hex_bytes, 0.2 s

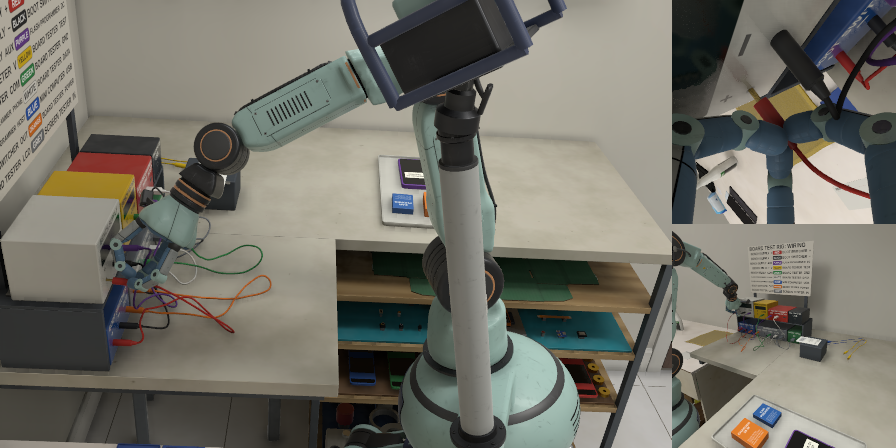R -277 681 947, -53 75 -41, 82 58 1, 2, tips 0 -6 128, 10 3 135, -10 2 136. Base. Camera 1683, 3 51 86, 100 -6 0

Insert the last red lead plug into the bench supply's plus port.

8137CE825800800800E0E8008287DF7CC7E97A68397DF7A6800800800
